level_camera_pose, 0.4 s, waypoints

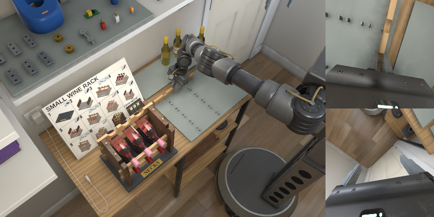R 594 925 1219, 0 100 0, -99 0 -15, 110. L 63 1189 886, -19 97 -17, -66 0 75, 12. Base. Camera 1216, 0 84 54, 100 0 0
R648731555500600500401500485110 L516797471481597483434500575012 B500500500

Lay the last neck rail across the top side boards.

R648731555500600500401500484110 L516796471480597483434500575000 B501500500
